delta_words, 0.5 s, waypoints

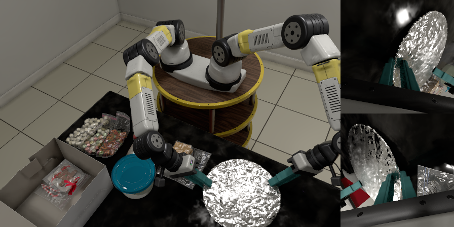R 48 883 496, 65 75 -9, -71 65 27, 17. L 280 883 487, -66 75 -4, -73 -65 -21, 16. Camera 908, -6 73 68, 100 8 0

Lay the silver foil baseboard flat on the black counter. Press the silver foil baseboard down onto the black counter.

R right 1 down 3 tipaway 0 close 4 L left 2 down 3 tipaway 0 close 4
